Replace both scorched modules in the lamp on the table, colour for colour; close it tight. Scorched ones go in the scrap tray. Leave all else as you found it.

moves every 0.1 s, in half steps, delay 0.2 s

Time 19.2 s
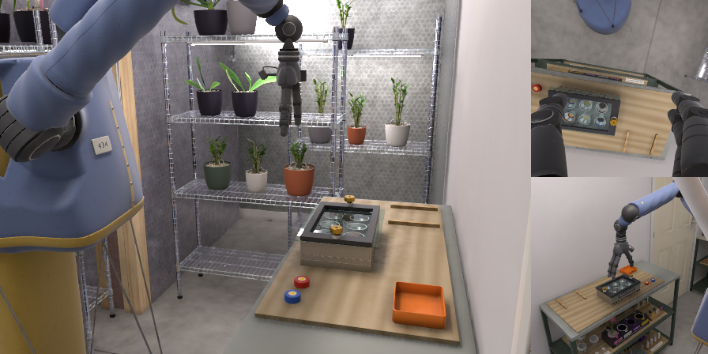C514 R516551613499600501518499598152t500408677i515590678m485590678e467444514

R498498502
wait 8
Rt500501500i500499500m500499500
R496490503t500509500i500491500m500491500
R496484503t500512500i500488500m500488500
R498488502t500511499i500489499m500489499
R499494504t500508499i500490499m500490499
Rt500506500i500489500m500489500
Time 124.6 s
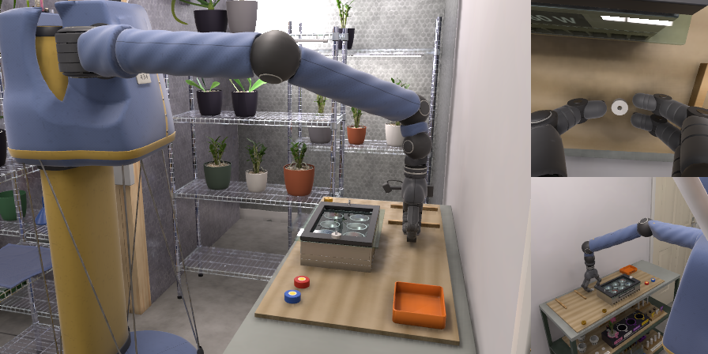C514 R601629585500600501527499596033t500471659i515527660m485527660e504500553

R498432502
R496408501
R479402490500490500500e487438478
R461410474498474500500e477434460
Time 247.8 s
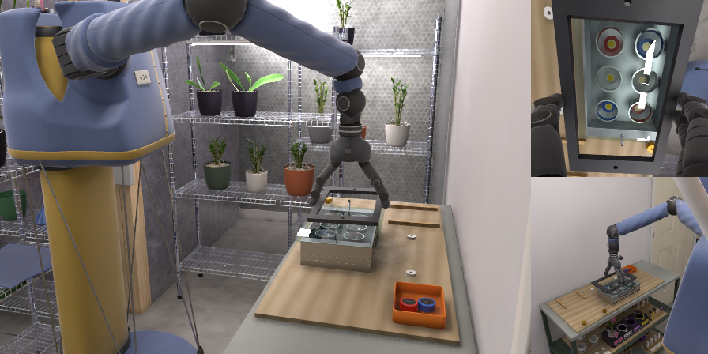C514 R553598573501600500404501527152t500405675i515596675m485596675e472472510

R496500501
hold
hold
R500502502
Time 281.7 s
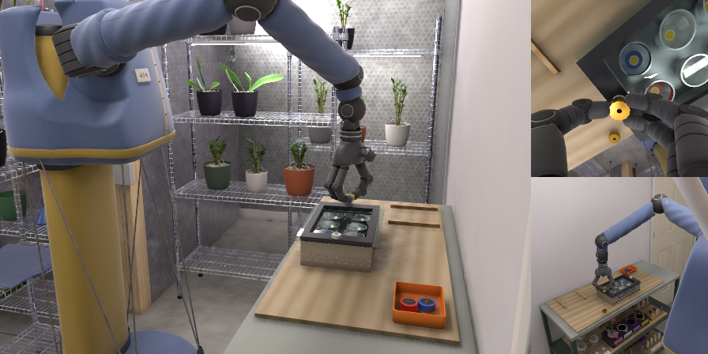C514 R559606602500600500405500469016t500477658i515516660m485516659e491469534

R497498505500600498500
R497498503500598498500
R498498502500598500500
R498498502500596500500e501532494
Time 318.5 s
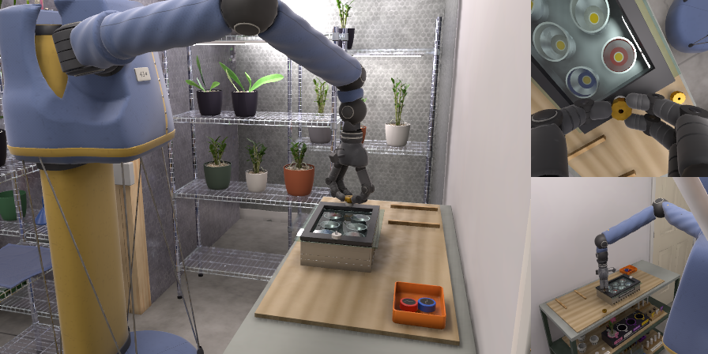C514 R560607602500600500440499580016t500479658i515517658m485518658e490473532

R495498505500594500500
R495498505498600498500
R497498505498590498500
R497498507500554500500
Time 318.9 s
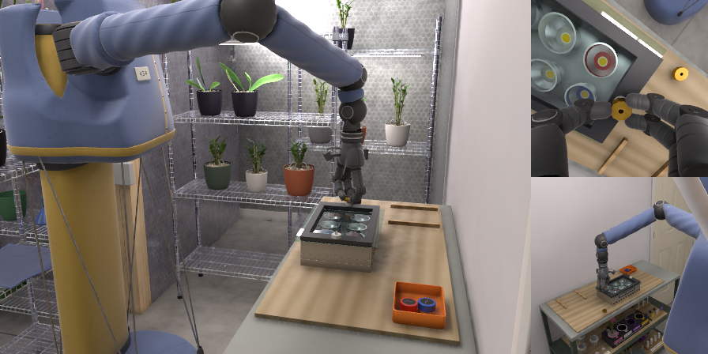C514 R559607602500600500496500600016t500479658i515517658m485519658e490479529

hold
hold
R499498506498544500500e502510502
R499498506500584500500
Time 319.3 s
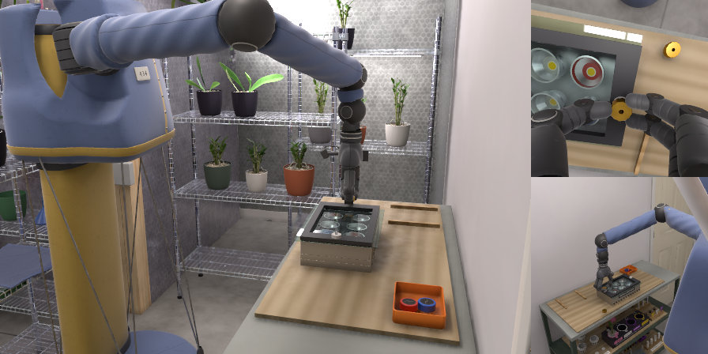C514 R559607602500600501518499598016t500479658i515517658m485519658e489482528

R499498506500598500500
R503498503500600500500i500497498m500490496e499530494
R506496501500580500500
R506496499498542500500i500501500m500487495
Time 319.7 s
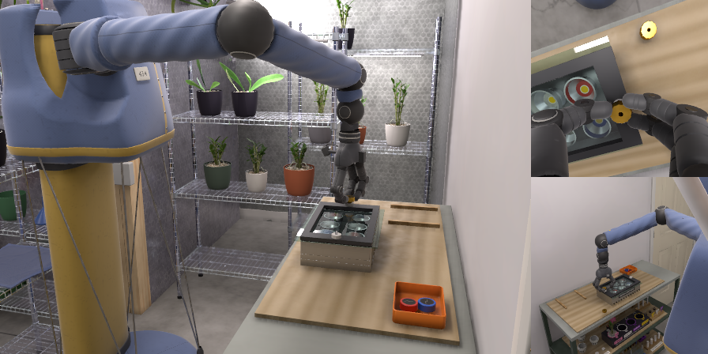C514 R558607603500600501575499567015t500480658i515512657m485522659e489487526

hold
hold
R507496496500504500500t500510495i500502501m500489496
Rt500504498i500501500m500496498
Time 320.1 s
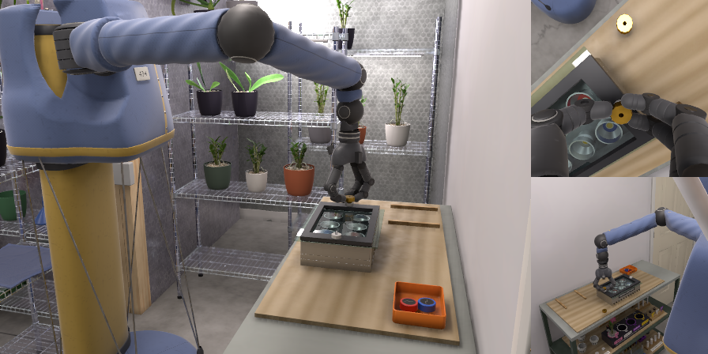C514 R558607603500600500585500553015t500479658i515511656m485522659e489488527

Rt500499500m500501500
Rt500498500i500503500m500502500
R505496495t500497500i500504500m500503500
Rt500497499i500506500m500504500
Rt500491502i500518503m500508501
Rt500492500i500522504m500505500
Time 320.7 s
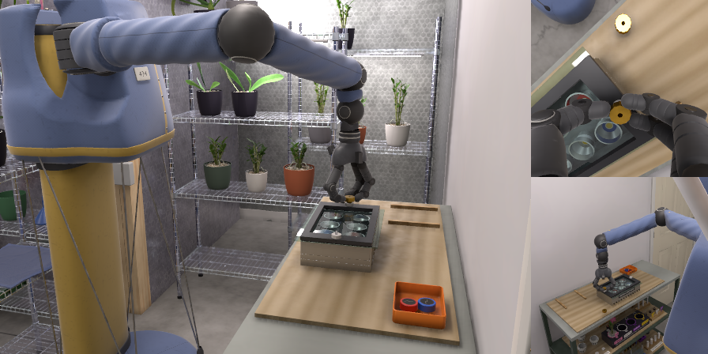C514 R558607603500600500585500552020t500476658i515512656m485525660e489488527

Rt500495500i500523505m500502500
Rt500499500i500507502
Ri500499501
hold
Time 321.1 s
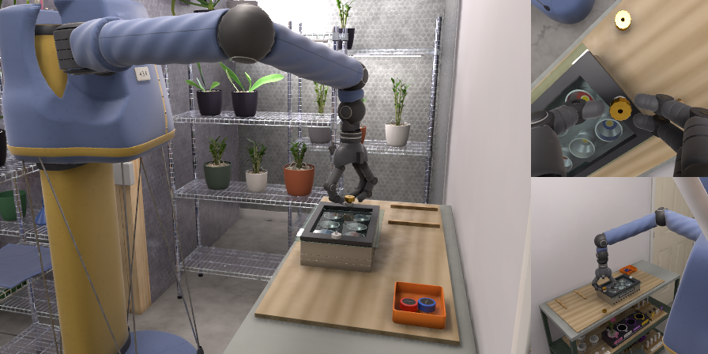C514 R559607602500600500586500552042t500468658i515534660m485530660e489488526

R498494502500498500500
R498480502500490500500e501476504
R497464505500476500500e503446512
R488456521500446500500e504438516
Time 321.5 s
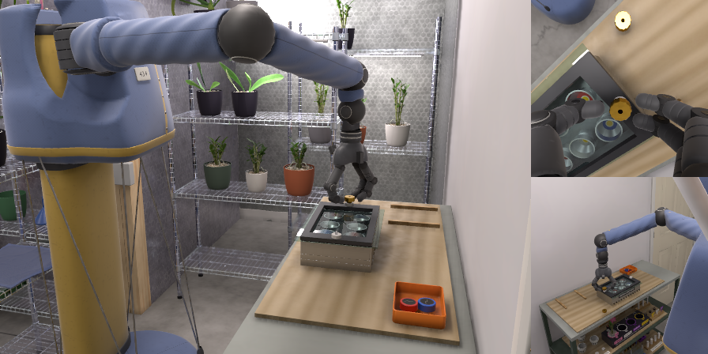C514 R559606602500600500585500553040t500468659i515531660m485530660e489485527

R477460536500416500500e504446518
R471474545500402500500e510464524
R470490548498398502500e512474526
R470500550498396502500e515476531
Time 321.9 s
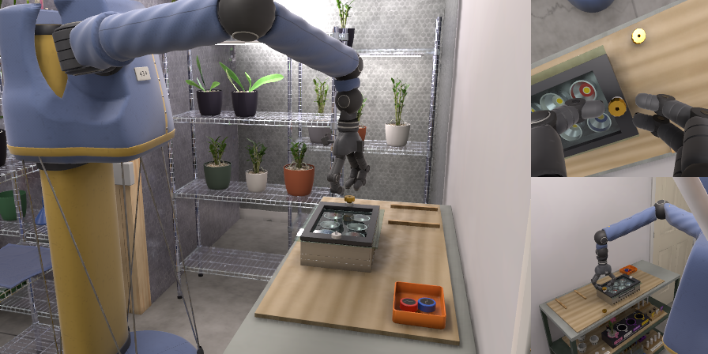C514 R556598607501600500550500586040t500468659i515530660m485530660e490473530

R472504547500398502500e512476528
R471506545500402502500e513480530
R473508543500406500500e514498526
R471510545500404500500
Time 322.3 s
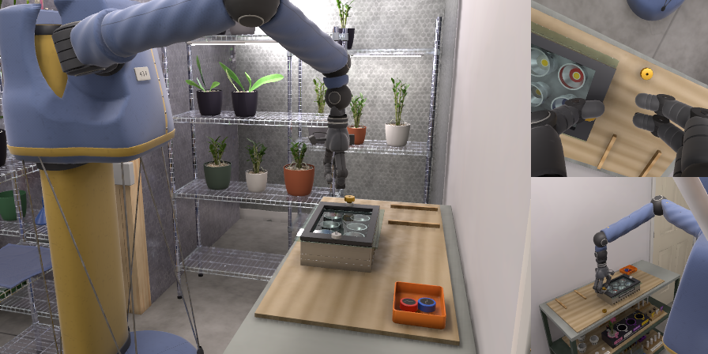C514 R549599618499600500466500594040t500468659i515530660m485530660e493467538

R471520545500402500500
R473534543500410500500
R478550538500422502500e520512532
R485556524500450502500
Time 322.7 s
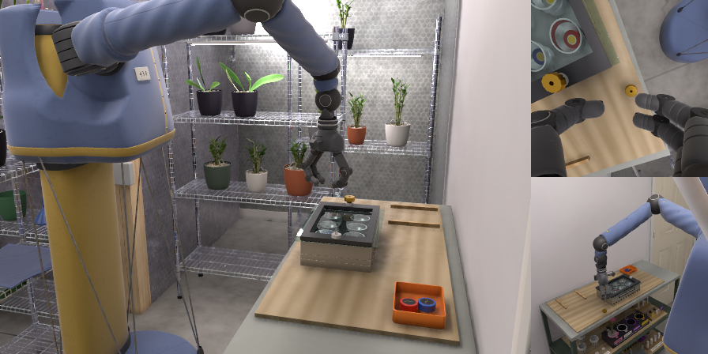C514 R544603627500600500416500554040t500468659i515530660m485530660e496467544

R494552512500480500500
R498532502
hold
hold
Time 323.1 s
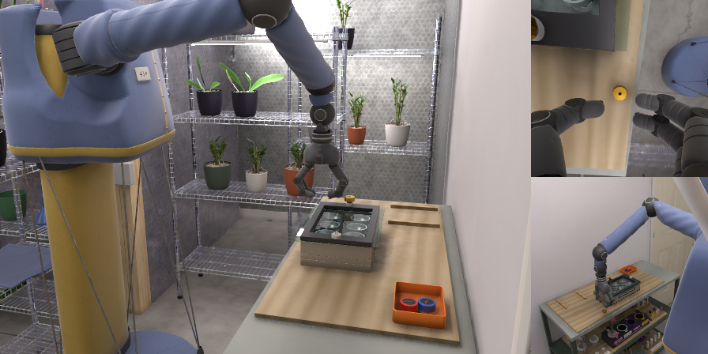C514 R541615631499600500403499526040t500468659i515530660m485530660e499472548

R497496503
hold
R498514502
R498534500
